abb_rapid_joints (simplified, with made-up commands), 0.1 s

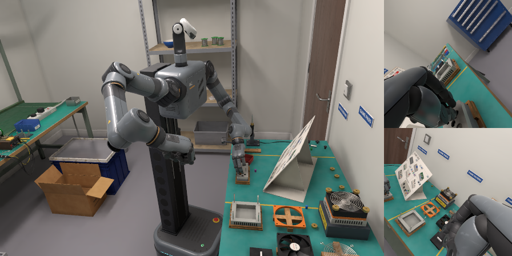R joints 36 128 -77 75 -2 79 89, 360 -598 430, -3 20 -98, 82 56 9, 0, tips 24 44 81, 24 47 124, 6 44 75, -13 40 67. L joints 11 34 -50 103 -131 30 141, 382 -76 64, 29 -22 -93, -22 93 -29, 1, tips 17 -39 124, 24 -55 125, 6 -57 124, -14 -42 57. Torso joints 764. Base. Camera 748 -1235 910, -43 79 -44, 89 44 -8
T_ROB_R: MoveAbsJ [36.2,128.3,-77.3,75.4,-2.5,79.4,89.4], v10, fine, tool0;
T_ROB_R: g_MoveTo 0.0;
T_ROB_R: Set_thumb [23.5,43.7,80.7];
T_ROB_R: Set_index [23.5,47.4,123.9];
T_ROB_R: Set_middle [5.6,44.0,75.1];
T_ROB_R: Set_ring [-13.1,40.4,67.0];
T_ROB_L: MoveAbsJ [10.7,33.8,-50.2,103.5,-131.3,30.2,141.3], v10, fine, tool0;
T_ROB_L: g_MoveTo 0.8;
T_ROB_L: Set_thumb [16.8,-38.7,123.5];
T_ROB_L: Set_index [24.2,-55.1,124.6];
T_ROB_L: Set_middle [5.6,-56.8,124.1];
T_ROB_L: Set_ring [-13.5,-42.3,56.5];
Set_torso [764.1];
Set_base [0.0,0.0,0.0];

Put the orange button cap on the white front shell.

T_ROB_R: Set_thumb [24.4,43.6,80.4];
T_ROB_R: Set_index [23.9,46.8,124.3];
T_ROB_R: Set_middle [5.6,43.5,75.7];
T_ROB_R: Set_ring [-12.8,40.2,67.5];
T_ROB_L: MoveAbsJ [10.6,33.7,-50.6,102.9,-131.1,29.5,140.7], v30, fine, tool0;
T_ROB_L: g_MoveTo 0.0;
T_ROB_L: Set_thumb [17.7,-45.9,121.4];
T_ROB_L: Set_index [24.2,-51.5,123.5];
T_ROB_L: Set_middle [5.6,-53.5,122.7];
T_ROB_L: Set_ring [-13.5,-42.4,56.4];
